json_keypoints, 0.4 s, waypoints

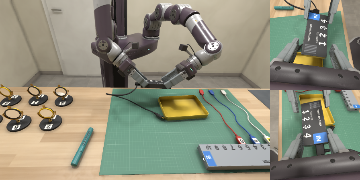R 420 -242 966, 67 40 -62, 69 -66 31, 60. L 487 -171 967, -41 -68 -61, -68 67 -29, 80. Camera 784 -639 1305, -59 56 -58, 67 74 3
{"right": {"points": [339.4, -290.1, 1040.9, 392.4, -215.5, 953.7, 447.0, -268.0, 978.3]}, "left": {"points": [536.8, -90.0, 1040.3, 453.5, -137.9, 952.9, 521.2, -205.0, 982.0]}}

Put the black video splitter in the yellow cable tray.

{"right": {"points": [369.9, -291.6, 1038.7, 422.8, -217.1, 953.6, 471.9, -262.7, 972.7]}, "left": {"points": [537.3, -58.4, 1067.1, 459.7, -113.0, 978.4, 529.5, -175.7, 1011.9]}}
